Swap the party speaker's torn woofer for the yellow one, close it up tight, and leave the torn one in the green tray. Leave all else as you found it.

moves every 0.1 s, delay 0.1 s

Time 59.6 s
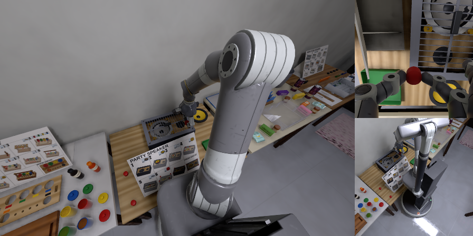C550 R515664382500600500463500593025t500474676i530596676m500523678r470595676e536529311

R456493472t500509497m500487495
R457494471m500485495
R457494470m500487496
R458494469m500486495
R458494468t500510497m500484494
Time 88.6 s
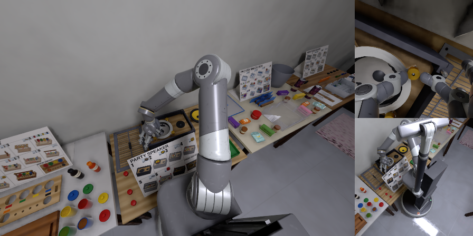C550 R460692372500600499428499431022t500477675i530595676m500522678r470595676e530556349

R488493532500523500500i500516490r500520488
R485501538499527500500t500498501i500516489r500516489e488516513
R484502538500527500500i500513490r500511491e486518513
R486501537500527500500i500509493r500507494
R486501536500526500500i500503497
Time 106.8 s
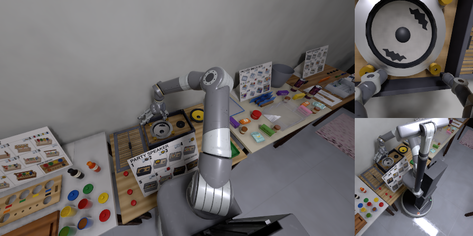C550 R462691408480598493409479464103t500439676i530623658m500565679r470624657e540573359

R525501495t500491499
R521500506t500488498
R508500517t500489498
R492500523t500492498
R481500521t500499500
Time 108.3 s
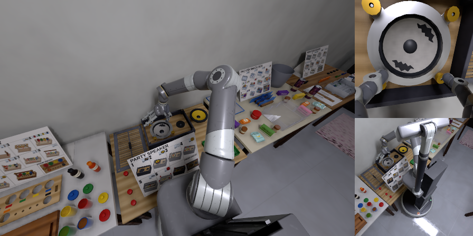C550 R469690406480598493409479465104t500438676i530623658m500565679r470624657e545570357

R491500524t500492499
R481500521t500499500
R477500514
R477500504t500508501
R479500497t500510501
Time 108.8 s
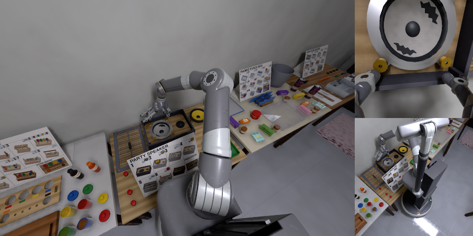C550 R463690415480598493409479465117t500425675i530623658m500565679r470624657e541575360

R487500496t500509501
Rt500504501
Rt500500501
Rt500499500
R501500497
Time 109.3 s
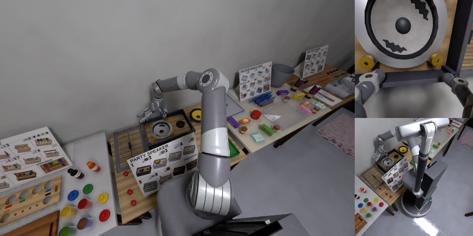C550 R459690414480598493409479465109t500433676i530623658m500565679r470624657e537576361

R506500487
R513499478
R519499479
R524500486t500494499
R525501496t500491499e518497495
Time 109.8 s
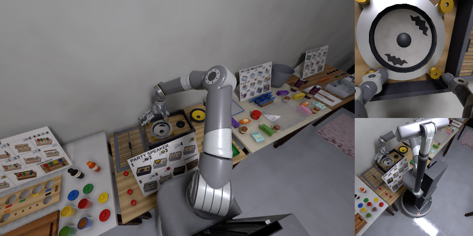C550 R464690407480598493409479464102t500441676i530623658m500565679r470624657e542571358

R522501505t500488499
R507500517t500488499
R491500523t500494499
R482500520t500501500
R478500514
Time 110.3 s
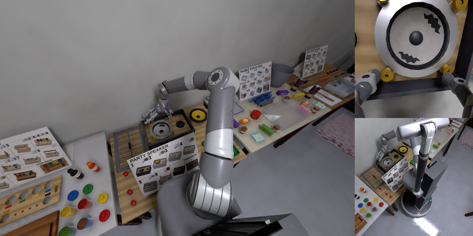C550 R468690412480598493409479465117t500425675i530623658m500565679r470624657e545572358

R477500505t500509502
R479500495t500510502
R493500484t500509501
R509500477t500504501
R519500479t500499500
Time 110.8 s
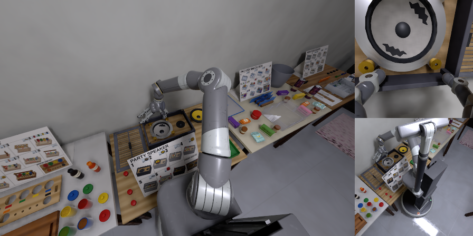C550 R461690411480598493409479464106t500436676i530623658m500565679r470624657e539574360

R524500485t500494500
R525501495t500491499
R522500505t500488499
R508500517t500489498e504509504
R491500523t500494499
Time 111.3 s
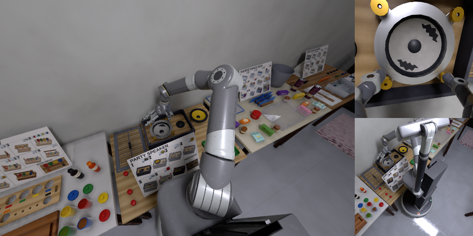C550 R471690407480598493409479465110t500433676i530623658m500565679r470624657e546569356

R481500520t500499500
R477499514t500504501
R476500504t500508501
R480501495t500510501
R494501484t500509501
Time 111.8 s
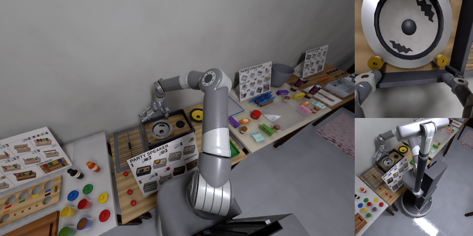C550 R461690415480598492409479465114t500429675i530623658m500565679r470624657e539575360

R509500478t500504501
R519499480t500499500
R523500486
R524501496t500491499
R521500505t500490499
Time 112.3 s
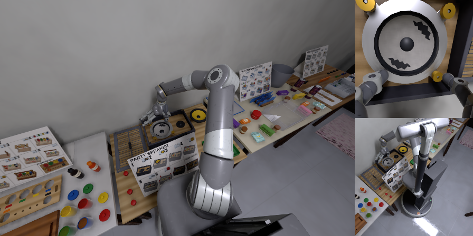C550 R467690406480598493409479465103t500439676i530623658m500565679r470624657e544570357

R506500515t500491499
R491500522t500497500e492515511
R482500521t500501500
R478500514
R476501503t500507501
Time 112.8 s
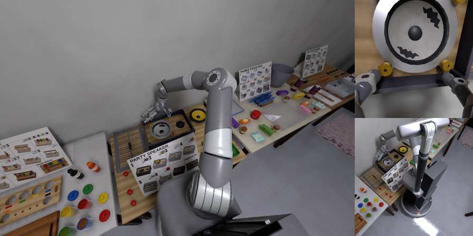C550 R466690414480598493409479465116t500427675i530623658m500565679r470624657e543574359

R479500497t500507501
R489500498t500506501
Rt500501500
hold
hold
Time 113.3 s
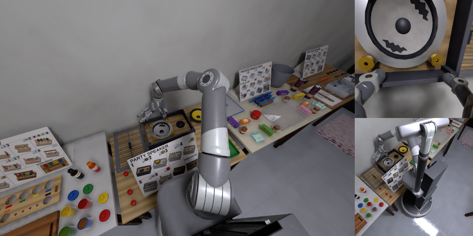C550 R459690414480598493409479465109t500433676i530623658m500565679r470624657e537576361

R499487499t500499500
R495476498
R482479492
R467491487
R459499484
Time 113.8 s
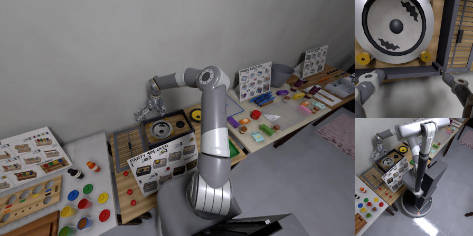C550 R454683412480598493409479465110t500432676i530623658m500565679r470624657e536572359

R458502484e474505503
R461503484e475507503
R463503485e476506502
R468503487
R475502490
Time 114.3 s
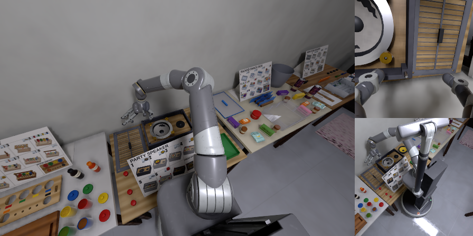C550 R432684404481598492409479465110t500432676i530623658m500565679r470624657e522574360

R487501495
R496500498
hold
hold
R500508500
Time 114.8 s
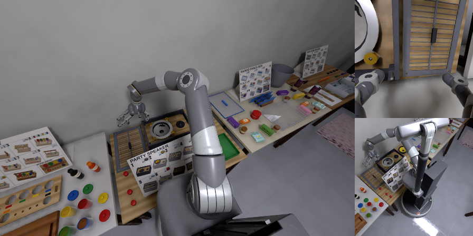C550 R427684402480598493409479465110t500432676i530623658m500565679r470624657e517575360

R500515500500499500500
R500516500
R501513498
R507507488
R513502478
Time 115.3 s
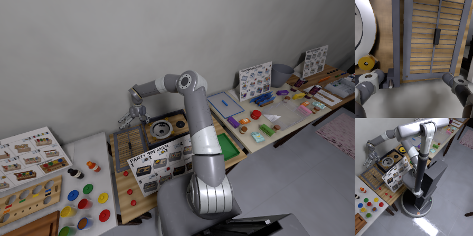C550 R427691401480598492409479464110t500432676i530623658m500565679r470624657e516578362

R519499478
R524500485t500494500
R525501497t500491499
R522501506t500488499
R508500517t500489499
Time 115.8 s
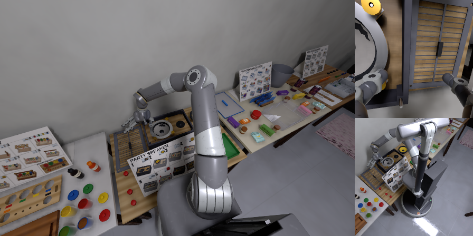C550 R437691393480598493409479464106t500437676i530623658m500565679r470624657e524571359

R492500524t500492499
R482500521t500499500
R477500514t500505500e483515506
R476499505t500508501e484512504
R480499496t500510501
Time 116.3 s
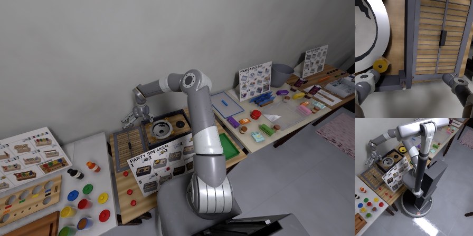C550 R431691402481598492409479464117t500425675i530623658m500565679r470624657e520576361

R494500484t500509501
R509500477t500505501
R519499478t500500501
R524500485t500494500
R524501496t500491499
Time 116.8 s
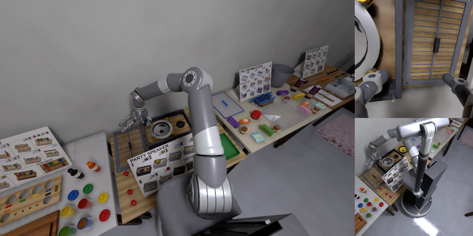C550 R432690394480598493409479463101t500441677i530623658m500565679r470624657e520573360

R521501506t500488499
R508500518t500489498
R492500524t500491499
R482500521t500497499
R477500514t500503500
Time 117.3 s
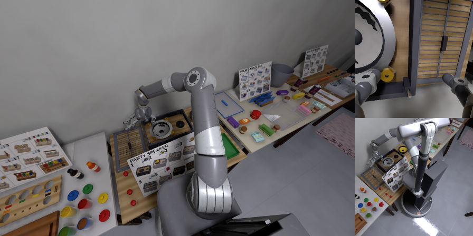C550 R436691400480598492409479465118t500424675i530623658m500565679r470624657e524573360

R477500504t500507501
R480500496t500508502
R493500485t500509502e500497499
R508499476t500507501
R520499478
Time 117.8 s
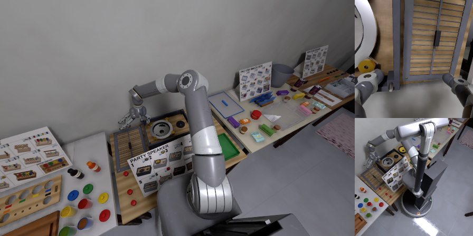C550 R428691398480598493409479463108t500435676i530623658m500565679r470624657e518577361

R525500485t500497500
R524501496t500492500
R521501506t500489499
R508500517t500489499
R492500524t500490499
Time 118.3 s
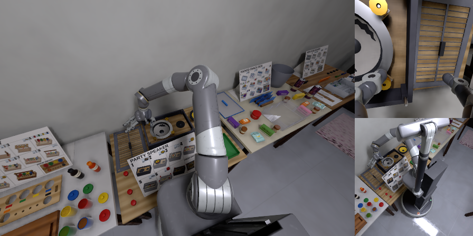C550 R438691395480598493409479464107t500435676i530623658m500565679r470624657e525571359

R481500521t500495499
R477501515t500501500
R477500505t500506501
R480500496t500508501
R493500484t500508501
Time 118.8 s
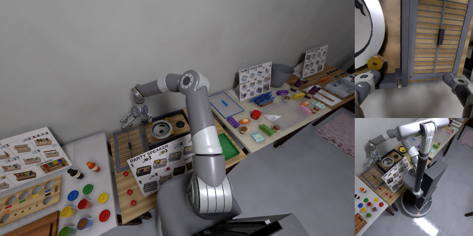C550 R429691402481598492409479464116t500426675i530623658m500565679r470624657e518577361

R508499477t500506501e512488496
R520499478t500503501
R525500485t500497500
R525501496t500493500
R521501506t500489499
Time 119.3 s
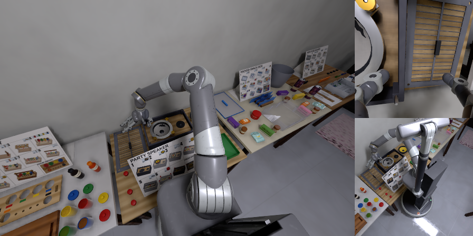C550 R435691393480598493409479464101t500441677i530623658m500565679r470624657e522572360

R508500517t500489499
R492500524t500491499
R481500521t500495499
R477500515t500501500
R476500505t500506501
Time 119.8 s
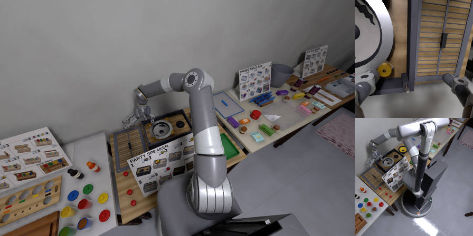C550 R434691401481598492409479465119t500423674i530623658m500565679r470624657e522575361

R479500498t500508501
R487500496t500508501
hold
hold
Rt500501500
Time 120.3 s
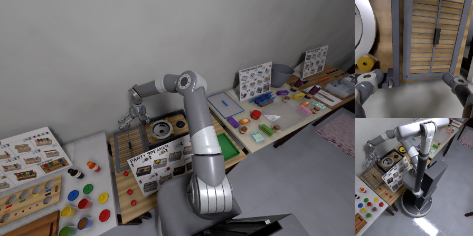C550 R427691402481598492409479464111t500431675i530623658m500565679r470624657e516578362

R501500498
R507499489
R513499480
R519499479e518488495
R524500485t500494500
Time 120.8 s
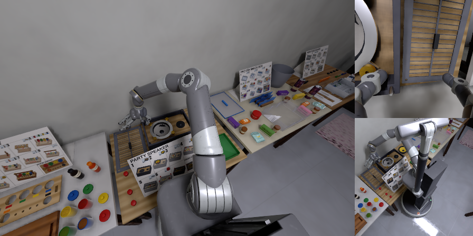C550 R430690396480598493410479463104t500439676i530623658m500565679r470624657e519574360

R526501496t500490500
R522501506t500487500
R508500518t500487499
R491501523t500494499
R481501520t500500499
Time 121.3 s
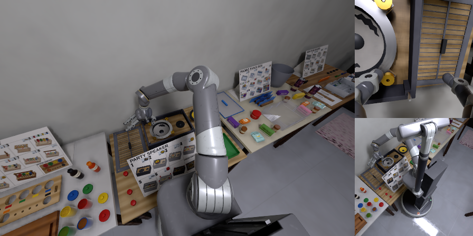C550 R438690398480598493409479464114t500428676i530623658m500565679r470624657e526572359

R477500513t500505500
R477499504t500508501
R481500495t500509501
R494500485t500508501
R509500478
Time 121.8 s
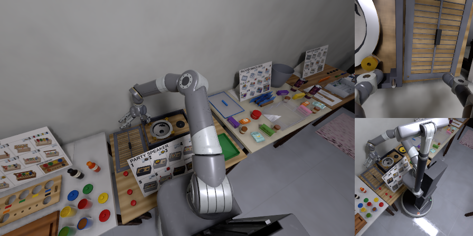C550 R428690401481598492409479464111t500432675i530623658m500565679r470624657e517577361

R519500478t500501501
R524500485t500495500
R525501496t500491500e520494499
R522501506t500488499
R509500518t500488499
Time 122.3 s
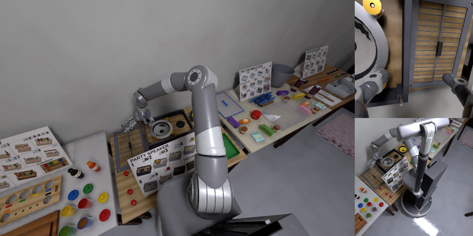C550 R437690393480598493409479464103t500439677i530623658m500565679r470624657e524571359

R492500524t500490499
R481501520t500495499
R477501513
R477500504t500504500
R480500498t500505501
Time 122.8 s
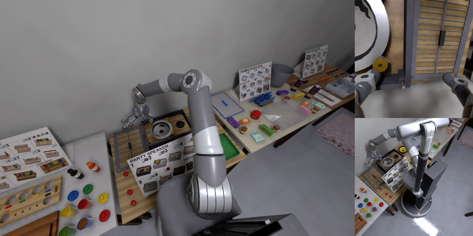C550 R431690402481598492409479464117t500425675i530623658m500565679r470624657e520576361

R489500498t500505501
Rt500504501
hold
Rt500502500
R499497500
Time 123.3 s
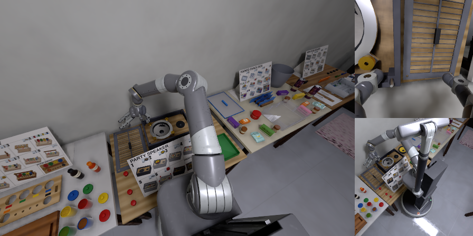C550 R427690402480598493409479464111t500431676i530623658m500565679r470624657e516578362

R500487499
R502477495
R508481482
R513491468
R516499460e518480489
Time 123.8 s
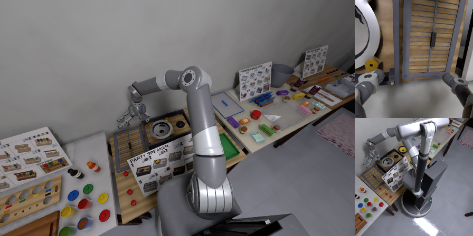C550 R429683396480598493409479464110t500432676i530623658m500565679r470624657e519572359

R517502458e517482489
R517504460
R515503464
R513503468
R510502475
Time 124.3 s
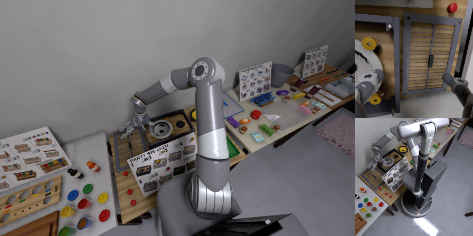C550 R438684375480598493409479464110t500432676i530623658m500565679r470624657e527560352

R505501486
hold
hold
R500500500
R500501499
